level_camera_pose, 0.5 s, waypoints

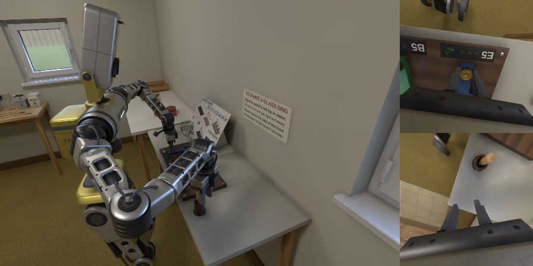R -4 564 579, 0 100 0, 54 0 84, 37. L -209 695 1138, 0 100 0, -27 0 96, 27. Base. Camera 746, -2 46 89, 100 5 0
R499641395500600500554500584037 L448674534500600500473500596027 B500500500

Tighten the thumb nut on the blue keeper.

L448674534500600500490500600015
